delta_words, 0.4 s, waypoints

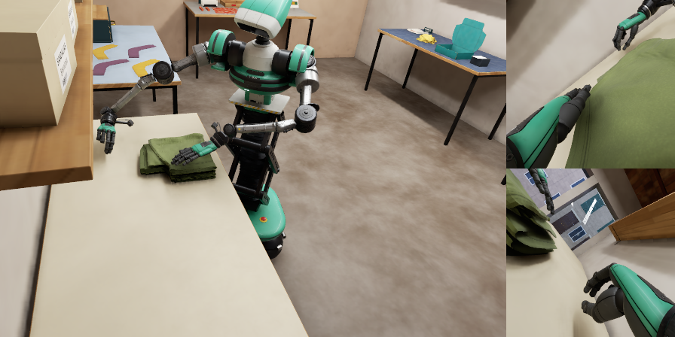R -565 897 1384, -1 71 -71, 39 -65 -66, 13, tips 15 33 124, 23 61 125, 7 61 125, -10 40 66, -21 39 60. L -178 900 1318, -26 95 -16, 84 30 45, 26, tips 56 -104 74, 27 -139 102, 4 -151 105, -18 -144 97, -40 -123 85. Base. Camera 1748, 5 56 83, 100 -9 0

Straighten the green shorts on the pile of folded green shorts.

R right 0 open 1t500499500i500500500m500500500r500500501l501500499 L right 13 up 25 away 5 tipaway 1 ccw 1 open 3t500500500i500496496m500498498r500500500l500500500 B500500500
